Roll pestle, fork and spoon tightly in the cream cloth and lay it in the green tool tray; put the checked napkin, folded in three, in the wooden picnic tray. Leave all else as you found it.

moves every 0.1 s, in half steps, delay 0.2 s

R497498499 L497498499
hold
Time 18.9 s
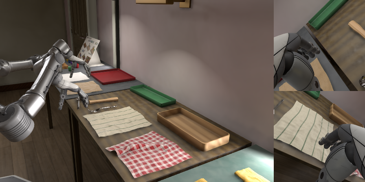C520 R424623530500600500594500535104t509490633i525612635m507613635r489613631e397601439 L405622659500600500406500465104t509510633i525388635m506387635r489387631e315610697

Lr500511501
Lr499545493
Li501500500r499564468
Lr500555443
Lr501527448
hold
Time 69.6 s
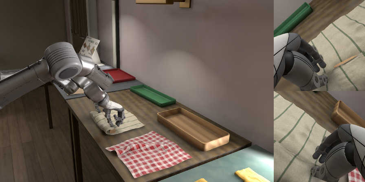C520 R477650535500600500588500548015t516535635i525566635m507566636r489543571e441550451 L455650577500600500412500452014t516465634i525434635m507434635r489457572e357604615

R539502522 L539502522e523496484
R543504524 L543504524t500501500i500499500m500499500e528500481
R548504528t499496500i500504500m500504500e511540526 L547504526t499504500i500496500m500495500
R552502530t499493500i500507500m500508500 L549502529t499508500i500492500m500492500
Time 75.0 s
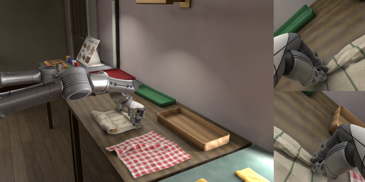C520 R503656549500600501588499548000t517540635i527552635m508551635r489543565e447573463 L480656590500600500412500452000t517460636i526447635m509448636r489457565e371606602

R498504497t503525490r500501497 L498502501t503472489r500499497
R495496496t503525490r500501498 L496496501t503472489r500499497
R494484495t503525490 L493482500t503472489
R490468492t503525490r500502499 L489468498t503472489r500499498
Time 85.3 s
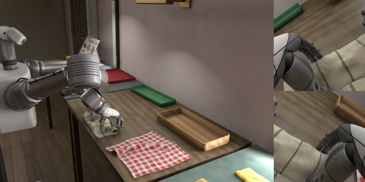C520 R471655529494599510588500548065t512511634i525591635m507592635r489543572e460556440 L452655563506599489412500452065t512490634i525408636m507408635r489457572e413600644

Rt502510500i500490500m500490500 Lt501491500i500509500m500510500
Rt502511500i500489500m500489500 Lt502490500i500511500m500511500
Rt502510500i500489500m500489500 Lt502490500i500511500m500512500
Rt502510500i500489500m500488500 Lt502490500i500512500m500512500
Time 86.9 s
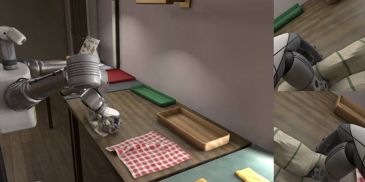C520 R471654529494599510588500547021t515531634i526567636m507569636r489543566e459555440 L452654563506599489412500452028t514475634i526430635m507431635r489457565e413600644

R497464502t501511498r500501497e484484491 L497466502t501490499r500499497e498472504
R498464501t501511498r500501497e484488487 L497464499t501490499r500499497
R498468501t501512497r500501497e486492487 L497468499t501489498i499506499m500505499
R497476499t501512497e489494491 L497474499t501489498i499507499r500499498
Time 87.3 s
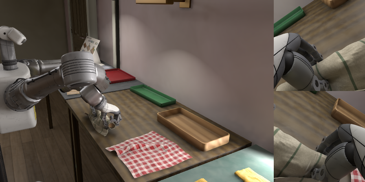C520 R471647529494599510588500547021t515530634i526567636m507569636r489544562e456553437 L452647563506599489412500452028t514475634i526430635m507431635r489455562e413594644

R498484501t501512497r500501499 L498482501t501489498r500498499
Rt501511497r500502499 Lt501488498
R498496501t501511497 L498496501t501488498i499507498m500506498
Rt501511497 Lt501488498
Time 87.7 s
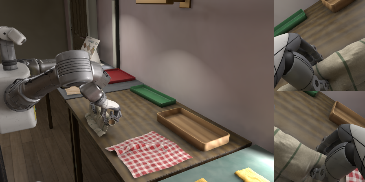C520 R471644529494599510588500548021t515531634i526567636m507569636r489546561e454552436 L452645563506599489412500452028t514475634i526431636m507432635r489453560e413592644

Rt501511497 Lt501488498
Rt501511497 Lt501488497
R496498501t501511498 Lt501488497
R495498503t501511498 L497498502t501488497
Rt501511498 Lt501488498
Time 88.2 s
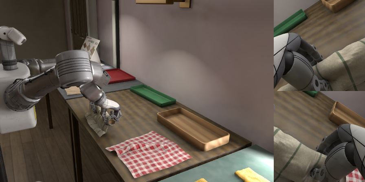C520 R470644529494599510588500547021t515530634i526567636m507569636r489547560e454552436 L452644563506599489412500452027t514475634i526431635m507432635r489453560e413592644

Rt501511497 Lt501488498i499507499
Rt501511497 Lt501488498
Rt501511497 Lt501488498
Rt501511497 L497496502t501487498i499507498
R502492506502500499500t501511497 L499492506t501487498
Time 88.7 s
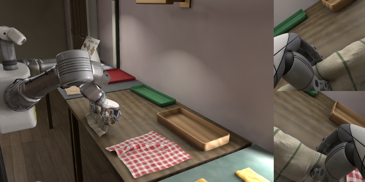C520 R470644529494599510588500547021t515530634i526567636m507569635r489547560e454552436 L452644563506599489412500452027t514475634i526432636m507432635r489453560e413592644

R506486513t501511498 L505486511t501487498
R514474520501500497500t501511498 L512474521501502497500t501487498m499506498
R520466530502498496500t501511497 L519466531501502494500t501487497
R526460541504498495500t501512497 L527460542503500493500t501487497i499508498
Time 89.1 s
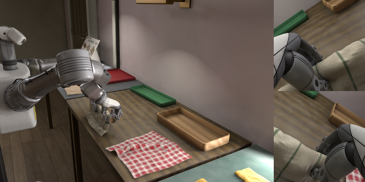C520 R473641532495599511588499548021t515530634i526567636m507568635r489547560e454550437 L455641566507599490412501453027t514475635i526431636m507432635r489453560e412590646

R531458549503500493500t501512497 L531458549503500493500t501487497
R535464558504500492500t501511497e520474554 L534464559503500493500t501487497
R539474568504498492500t501511497e525476565 L535474568504498492500t501487498
R541484576504498492500t501511497e531482573 L537484574504498492500t501487498
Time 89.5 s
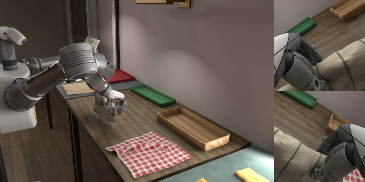C520 R481633544500599514587494548021t515530634i526567636m507568635r489547560e457546445 L462633578512599492412506453027t514475634i526432636m507433635r489453560e406586653

R541490581506498491500t501511498e533490579 L538490580504498492500t501487498
R541492584506498491500t501511498e531496580 L538494583506496491500t501487497
R542492585506498491500t501511497e530500582 L536494584506496491500t501487497
R541494584506498491500t501512497e527506581 L538494583504498492500t501486497
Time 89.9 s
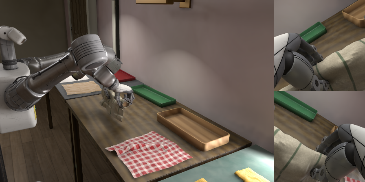C520 R491631561505598517586488549021t515530634i526567635m507568635r489547560e464543462 L472632595517598496414513451027t514476634i526432636m507433635r489453560e398586662

R542494585508496490500t501511497e523508579 L538494583503498491500t501487498
R544496584506496491500t501511497 L538496583505498489500t501487498
R544494584506498491500t501511497 L538494583506498491500t501487498e470506523
R542494585508498490500t501511497 L538494583506496491500t501486497e475502517
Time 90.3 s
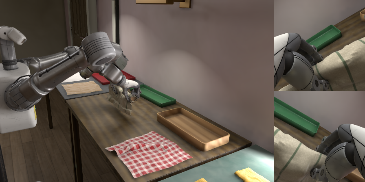C520 R501631580510597520584481551020t515531634i526567635m507568635r489547560e468544478 L481631613523597499416520450027t514476635i526432636m507433635r489453560e390587669

R542494583508498490500t501511497 L540494582505496489500t501486497e479506515
R542494583506498491500t501511498 L538496580505498489500t501486497
R544494584506496491500t501511498 L538494580504498492500t501487497
R544494584506496491500t501511498 L540494582504498492500t501487497
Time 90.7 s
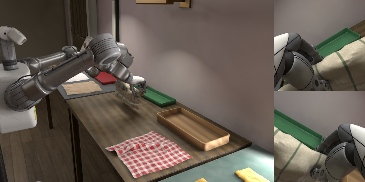C520 R511630598515596524582474551020t515531634i526566635m507568635r489547560e471547494 L490630631529596503418526449027t514475634i526432636m507433635r489453560e385588672

R544494581508498490500t501511497 L540494579505498489500t501487497
R545494576508498490500t501511497 L541494574505498489500t501487498e502510499
R549496568506498491500t501511497e502536569 L547496567504498492500t501487498e509508496
R554496557506500491500t501511497 L551496557504498492500t501487498e519514489
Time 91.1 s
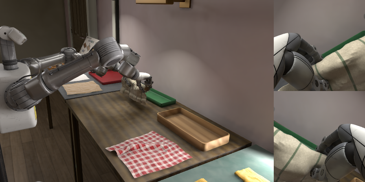C520 R519629614519594528579468552020t515531634i526566635m507568635r489547560e472554509 L499630646533594506420532449026t514475634i526432636m507433635r489453560e383590674

R557498551506500491500t501511497 L556498549504500492500t501487497e526516485
R560500544504500492500t501511497 L557500541504500492500t501487497
R561500538505500494500t501511497 L559498537504500492500t501487497
R559500537505500494500t501511497 L558498535505500494500t501487497
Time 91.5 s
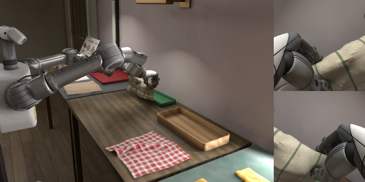C520 R532629626524592530578463551020t515531634i526566635m507568635r489547560e473562521 L511630659538592509422537449026t514475634i526432636m507433635r489453560e387592671

R559500537505500494500t501511498 L557498533504500495500t501487498
R554502533505500494500t501511498 L553500531503500493500t501487498e542514466
R548504528505500494500t501511498 L547504526503500493500t501487498e541514467
R536504521505500494500t501511497 L537504518504500495500t501487497
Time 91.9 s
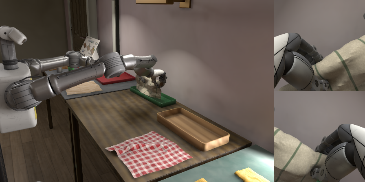C520 R546630636527591533576459550020t515531634i526566635m507568635r489547560e473575529 L525630668541590512424541450026t514475634i526432636m507433635r489453560e395595665

R526506513504500495500t501511497 L528504512t501487497
R517502507t501511497 L516500506502500496500t501487497
R508502504t501511497 L508500502t501487497
R502500499t501511497 L504500499t501487498
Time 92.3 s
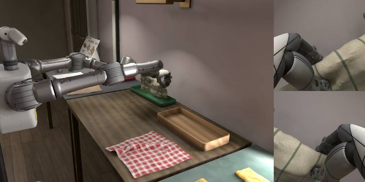C520 R552631639529590534575457550019t515531634i526566635m507568635r489547560e472586536 L531632671543589513425544451026t514475634i526432636m507433635r489453560e400597661

Rt501511497 L501498497t501487498
Rt501511497 Lt501487498
Rt501511498 Lt501487497
Rt501511498 Lt501487497
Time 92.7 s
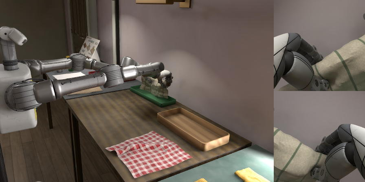C520 R553631639529589534575457550019t515531634i526566635m507568635r489547560e471588537 L531632671544589513425544451026t514475635i526432636m506433635r489453560e400598660

Rt501511498 Lt501487497
R494496495t501511497 Lt501487497
R492496491t501511497 L497496495t501487498
Rt501511497 Lt501487498
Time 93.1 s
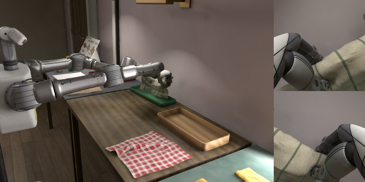C520 R553631639529589534575457550019t515532634i526566635m507568635r489547560e471587537 L531632671544589513425544451026t514475634i526432636m506433635r489453560e400598660

Rt501511497 Lt501487498
Rt501511497 Lt501487497
Rt501511497 Lt501487497m500506498
Rt501511497 Lt501487497
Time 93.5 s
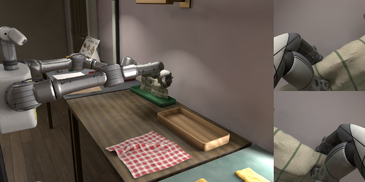C520 R552631639529589534575456550019t515532634i526566635m507568635r489547560e472586536 L531632671544589513425544451026t514475634i526432636m507433635r489453560e400598660

Rt501511497 Lt501487497
Rt501511497 Lt501487497
Rt501511497 Lt501487498
Rt501511497 Lt501487498
Rt501511497 Lt501487498
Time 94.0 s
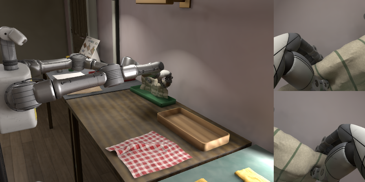C520 R552631639529589534575457550019t515532634i526566635m507568635r489547560e472587536 L531632671544589513425544451026t514475634i526432636m507433635r489453560e400598660

Rt501511497 Lt501487497
Rt501510498 Lt501487497
Rt501510498 Lt501487497
R494498495t501510498 L498498497t501487497
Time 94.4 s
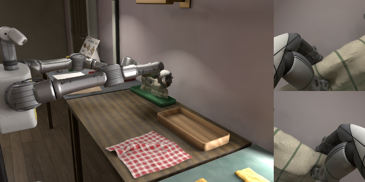C520 R552631639529589534575456550019t515532634i526566635m507568635r489547560e472587536 L531632671544589513425544451026t514475634i526432636m507433635r489453560e400598660

R494504495t501511497 L498504497t501487497
R493512497t501511497 L496510498t501487498
R492522496501502497500t501511497 L496518498t501487498
R491530494t501510497 L496526498501500502500t501487498
R489532491t501510497 L491530494t501486497
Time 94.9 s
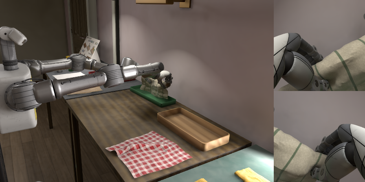C520 R552634639530589534575456549019t515532634i526566635m507568635r489547560e472587536 L531634671544589513425544451026t514475634i526432636m507434635r489453560e400600660

R485532489498500501500t501510497 L487530492t501486497
R481530486t501510498 L483530490498500501500t501486497
R477530484498500504500t501510498 L481530486498500504500t501487497e496512501
R477528484496500505500t501510498 L479528488496500505500t501487497e498510501
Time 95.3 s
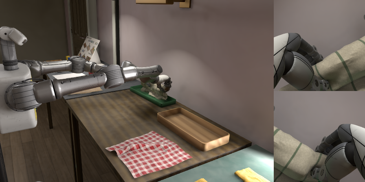C520 R551641638530589534575456549019t516532634i526566635m507568635r489547560e472587535 L529641670543589514425544451026t514475634i526432636m507433635r489453560e399604661

R479526483496500505500t501510498 L481526486496500505500t501487497e500512500
R480524485496500505500t501510498 L482524488496500505500t501487497e500512500
R483520485496500505500t501510497 L485520489497500507500t501487498e503502498
R481518486496500505500t501510497 L483518490496500508500t501487498
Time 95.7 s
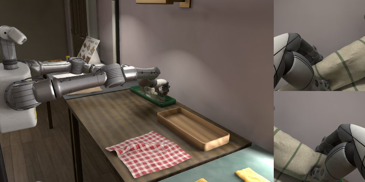C520 R547648635527591532576460550019t515532634i526566635m507568635r489547560e473586534 L526647668540591511423540450026t514475634i526433636m507433635r489453560e397606663

R482514488496500505500t501510497 L486514490496500505500t501487498
R486510490496500505500t501510498 L488510494498500504500t501487497
R490506492t501510498 L491506494498500504500t501487497
R493502493t501510498 Lt501487497
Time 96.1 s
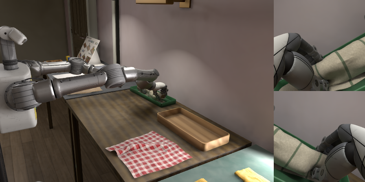C520 R544652633523593529578465551018t516532634i526566635m507568635r489547560e474586532 L523652666536593509422535448026t514475634i526433636m507433635r489453560e396606664

Rt501510498 Lt501487498
R495498496t501510498 Lt501487498
Rt501510497 Lt501487498
Rt501510497 Lt501487497
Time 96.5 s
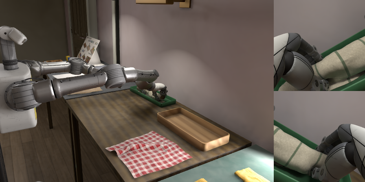C520 R543652633523593529578465551018t516532634i526566635m507568635r489547560e474586532 L522652665535593508421534448026t514475634i526433636m507433635r489453560e396606664

Rt501510498 L497498499t501487497m500505498
Rt500505499i499499499m500499499r500499503 Lt501491498i499502499m500501499r500502503
Rt499496500i500507500m500506500r500499505 Lt500498500i500494500m500493500r500501505
Rt499491500i500511500m500510500r500497509 Lt500502500i500490500m500489500r500503508
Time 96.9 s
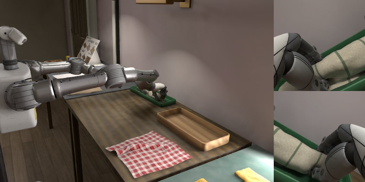C520 R543653633522593529578465551019t516532634i526566635m507568635r489547561e474586532 L522653665535593508421534448026t514475634i526432636m507433635r489453561e396606664

Rt498490500i500511500m500510500r500499506 Li500490500m500490500r500501506
Rt499493500r500499505 Lt499503500r500501505
Rt500498500i500502500m500502500r500499503 Li500498500m500498500r500501504
hold
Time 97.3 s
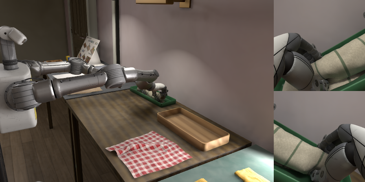C520 R543653633523593529578465551037t514524634i526577635m507578635r489544568e474586532 L522653665535593508421534448038t514476634i526422636m507422635r489456568e396606664

R496496498 L498496497i500501500m500501500
R495488496 L498488497
R494478495 L498478497
R491462494 L495460496
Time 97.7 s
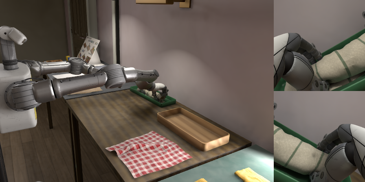C520 R543652633522593529578465551039t514523634i526578635m507579635r489543571e474586532 L522652665535593508421534448039t514477634i526421636m507421636r489457572e396605664

R490448492 L490448492
R478446486 L481446486
R467452477 L468454478
R448462463 L449462465
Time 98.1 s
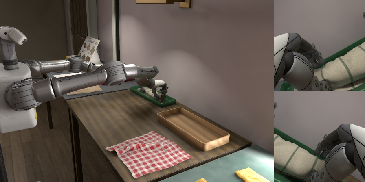C520 R542644632523593529578465551039t514523634i526578635m507579635r489543571e474578529 L521644664535593508421534448039t514477634i526422636m507422636r489457572e394600666

R432472447497502502500t500501500i500499500m500498500 L434472451t500498500i500502500m500501500e468478527
R429484432496502505500t500504500i500498500 L431484438499500506500e473478521
R435494423493502507500t501508499i500496499m499497499r500501497 L433494432497498509500e484480511
R445506414490504510500t500501500i500499500m500499500r500500501e499460445 L440506427496498512500
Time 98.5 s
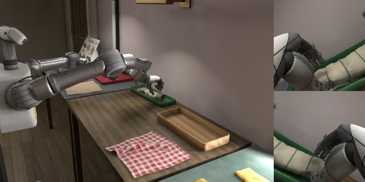C520 R531637624522593528579465551038t514524634i526578635m507578635r489543571e473561519 L509637656535593509422534448038t514477634i526423636m507422635r489457572e387595671

R450510410488506511500t500498500r500500501 L444510427496498515500
R450510410488506511500m500501501 L445508424496498515500
R450512410486506512500 L445510424496496515500
R450510410486504512500 L447510423496496515500
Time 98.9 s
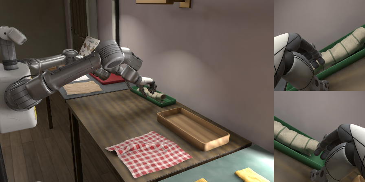C520 R518638603517596522583474550035t514525634i526576635m507576635r489543571e473553505 L495638639526596506420525446036t514475634i526424636m507423635r489457572e386593672

R450512410486504512500 L447510423494498516500e520492486
R452512409486506512500 L445510424495498518500e521488485
R450510410488506511500 L443510425497498517500e527492479
R450512410488506511500 L445512424496496515500e528492478
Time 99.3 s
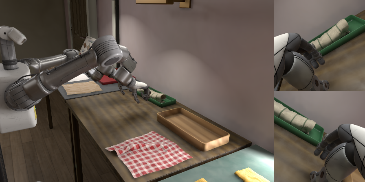C520 R508640587511598514585483549035t514525634i526576635m507577636r489543571e471547492 L484640626517598504419516444036t514475634i526424636m507423635r489457572e389591670

R453510411486504512500 L446510425496496515500e530498477
R454510415486504512500 L447510427496498515500e531498474
R457508423487504509500e488488457 L453508435497498514500
R467508442490504507500e491492470 L463508450498498511500
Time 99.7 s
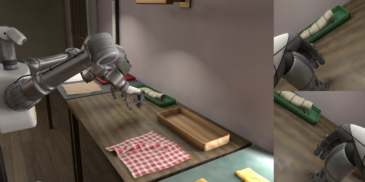C520 R497643566504600505588495546035t514525634i526576635m507577636r489543571e469544479 L471643608506600501419506441036t514475634i526424636m507423635r489457572e395590665

R479504463493502505500e497496482 L476504468497498507500
R489504484 L488504486498500504500
L495500496
hold
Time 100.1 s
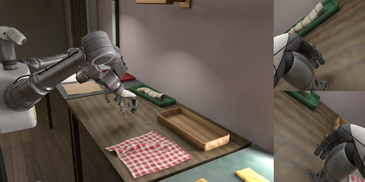C520 R492644557500600501589499545035t514525634i526576635m507577636r489543571e467543474 L465644601501600500420501440036t514475634i526424636m507423635r489457572e398589662

hold
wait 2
R498498501 L498498501
R501498502 L499498503
hold
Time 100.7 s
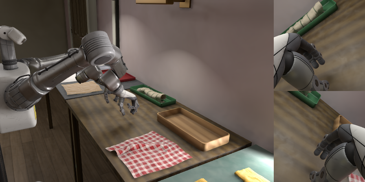C520 R492644557500600500589500545035t514525634i526576635m507577636r489543571e467543474 L465644600500600500420500441036t514475634i526424636m507423635r489457572e398589662

R498500501
hold
hold
B500499500
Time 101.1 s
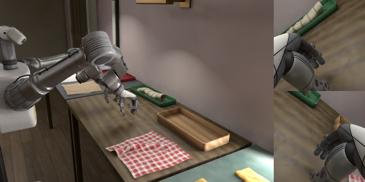C520 R492644557500600500589500545035t514525634i526576635m507577636r489543571e467543474 L465644601500600500420500441036t514475634i526424636m507423635r489457572e398589662

B500493500
B500484500
B499474501
B499465501
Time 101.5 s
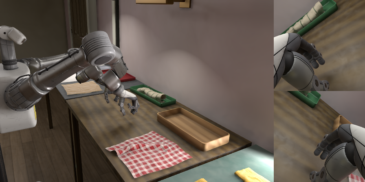C520 R493644555500600500589500545035t514525634i526576635m507577636r489543571e469543472 L466644599501600500420500441036t514475634i526424636m507423635r489457572e399589659

B499456501
B499449501
B498443501
B498439501
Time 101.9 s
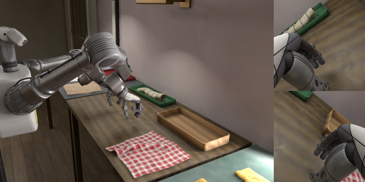C520 R502644539500600500589500545035t514525634i526576635m507577636r489543571e477543456 L475644583500600500420500440036t514475634i526424636m507423635r489457572e407589644

B498435501
B499431501
B499430501
B498431501
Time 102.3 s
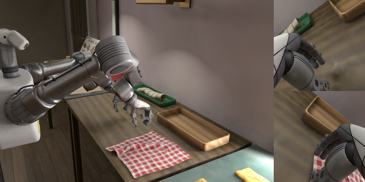C520 R514644514500600500589500546035t514525634i526576635m507577636r489543571e490543431 L487644558500600500420500440036t514475634i526424636m507423635r489457572e420589619

B498433501
B498436501
R497496502 B498440501
B499446501
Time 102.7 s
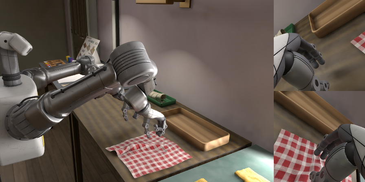C520 R526644492500600500589500546035t514525634i526576635m507577636r489543571e504543406 L499644535500600500420500440036t514475634i526424636m507423635r489457572e433589593

B499452500
B499460500
B499468501
B500477501
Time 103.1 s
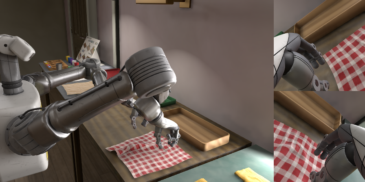C520 R538644470500600500589500546035t514525634i526576635m507577636r489543571e513543388 L510644514500600500420500440036t514475634i526424636m507423635r489457572e442589575

B500487500
hold
hold
hold
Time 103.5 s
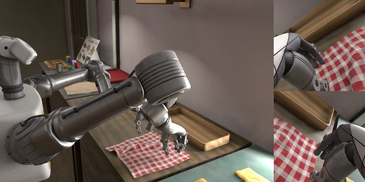C520 R541644465500600500589500546035t514525634i526576635m507577636r489543571e517543382 L513644508500600500420500440036t514475634i526424636m507423635r489457572e445589569

hold
hold
R497508502500498500500 L497508499
R494518509500496500500 L494520502500502500500
